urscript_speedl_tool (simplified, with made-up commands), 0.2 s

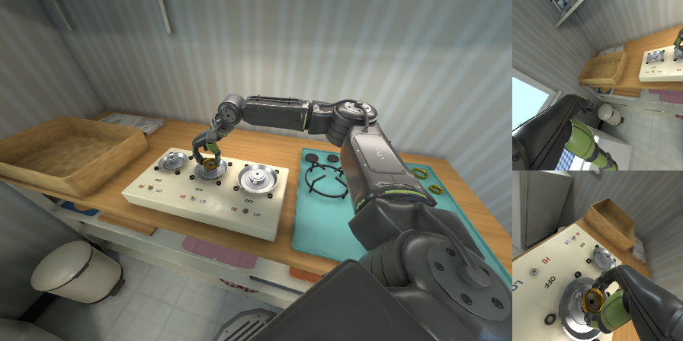R -167 389 463, 0 100 0, -96 0 27, 42, tips 16 15 124, 24 72 126, 7 73 125, -10 42 56, -22 41 51. L -478 73 -45, 0 100 0, 52 0 -85, 96, tips 15 12 123, 21 -106 124, 4 -106 125, -13 -107 122, -28 -104 102. Base. Head -32 43. Camera 1361, 0 68 73, 100 0 0

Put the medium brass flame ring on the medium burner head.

right: speedl(in_tool([0.001, 0.000, 0.014, 0.00, 0.00, 0.00]), a=5)
right: rq_move(183)
right: set_thumb([0.000, 0.000, 0.000])
right: set_index([0.000, 0.000, 0.000])
right: set_middle([0.000, 0.000, 0.000])
right: set_ring([0.000, 0.000, 0.000])
right: set_little([0.000, 0.000, 0.000])
left: speedl(in_tool([0.000, 0.000, 0.000, 0.00, 0.00, 0.00]), a=5)
left: rq_move(0)
left: set_thumb([0.000, 0.000, 0.000])
left: set_index([0.000, 0.000, 0.000])
left: set_middle([0.000, 0.000, 0.000])
left: set_ring([0.000, 0.000, 0.000])
left: set_little([0.000, 0.000, 0.000])
set_base([0.000, 0.000, 0.00])
set_head([0.00, 0.00])
